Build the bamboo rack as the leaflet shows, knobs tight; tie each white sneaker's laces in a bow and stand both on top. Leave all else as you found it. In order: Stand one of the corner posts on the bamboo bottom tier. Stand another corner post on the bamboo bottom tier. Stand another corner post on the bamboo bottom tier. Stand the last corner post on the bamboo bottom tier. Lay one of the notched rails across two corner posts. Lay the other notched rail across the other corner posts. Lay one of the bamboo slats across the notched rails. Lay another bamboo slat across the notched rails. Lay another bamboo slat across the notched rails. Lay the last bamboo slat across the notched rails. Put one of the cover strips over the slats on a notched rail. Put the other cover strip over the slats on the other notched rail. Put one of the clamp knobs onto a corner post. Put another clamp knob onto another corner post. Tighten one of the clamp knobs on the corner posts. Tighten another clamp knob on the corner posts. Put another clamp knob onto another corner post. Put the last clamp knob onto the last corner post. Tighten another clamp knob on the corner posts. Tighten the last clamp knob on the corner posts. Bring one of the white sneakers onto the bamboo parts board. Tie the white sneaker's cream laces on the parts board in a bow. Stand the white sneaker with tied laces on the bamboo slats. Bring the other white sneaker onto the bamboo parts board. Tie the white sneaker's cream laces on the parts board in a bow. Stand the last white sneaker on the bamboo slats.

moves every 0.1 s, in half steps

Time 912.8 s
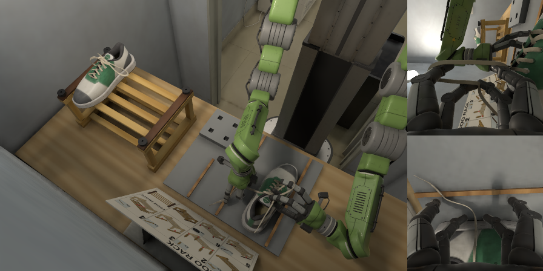C561 R521746336506600496555500583125t518428647i518569647m482522648r482478648e541698411 L544714319418484554484599504068t519537646i518453647m482501639r482511644e621692352

Rm500487498r500512499
Rm500487498r500512498
Rm500491498r500510498
hold
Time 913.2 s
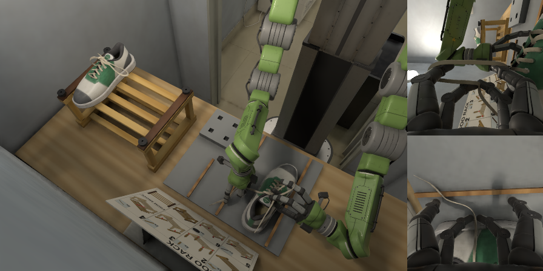C561 R521746336506600496555500583125t518428647i518569647m482508646r482491646e541698411 L544714319418484554484599504068t519537646i518453647m482501639r482511644e621692352

hold
R491496509
R481492515
R475492517
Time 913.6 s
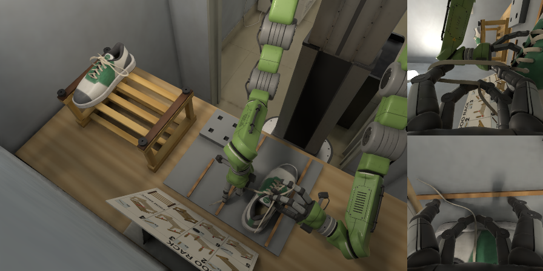C561 R519746337506600496555500583125t518428647i518569647m482507646r482493646e541698412 L544714319418484554484599504068t519537646i518453647m482501639r482511644e621692352

R473492518
R475492517
R475492517
R478494518
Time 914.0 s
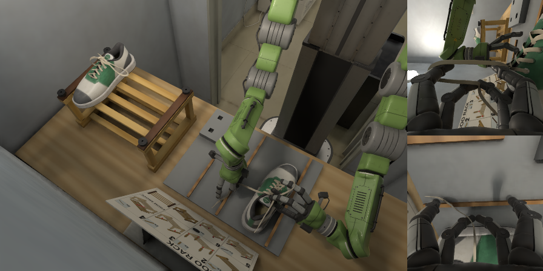C561 R514744341506600496555500583125t518428647i518569647m482507646r482493646e539698413 L544714319418485554484599504068t519537646i518453647m482501639r482511644e621692352

R478494518
R476492519
R475492517
R475492517
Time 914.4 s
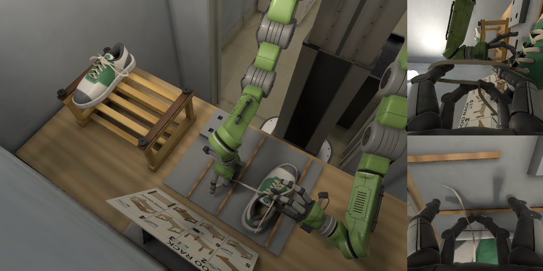C561 R509743344506600496556500583125t518428647i518569647m482507646r482493646e538698415 L544714319418484554484599504068t519537646i518453647m482501639r482511644e621692352

R477494516
R477494516
R478494518
hold
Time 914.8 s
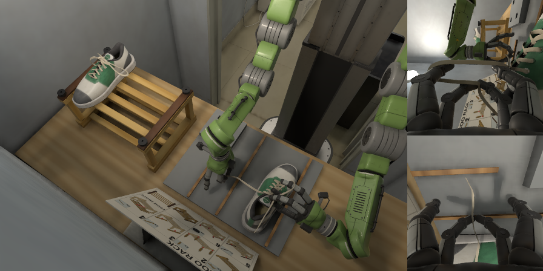C561 R504742347506600496556500583125t518428647i518569647m482507646r482493646e536698416 L544714319418485554484599504068t519537646i518453647m482501639r482511644e621692352

R497498506
hold
hold
hold
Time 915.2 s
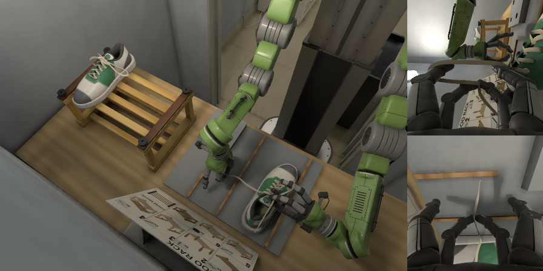C561 R503742348506600496555500583125t518428647i518569647m482507646r482493646e536698416 L544714319418485554484599504068t519537646i518453647m482501639r482511644e621692352

hold
hold
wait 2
Rt500505501i500496500
Rt500516503i500489502
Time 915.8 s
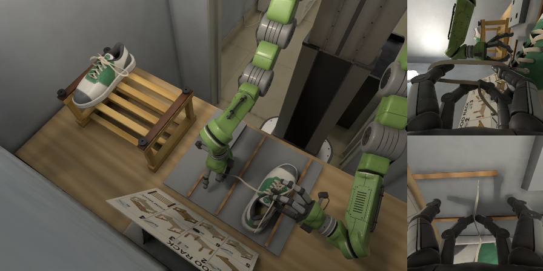C561 R503742348506600496555500583119t518431647i518566647m482507646r482493646e536698416 L544714319418485554484599504068t519537646i518453647m482501639r482511644e621692352

Rt500534505i500481504
Rt500532503i500481503
Rt500526499i500481502
Rt500516496i500481501
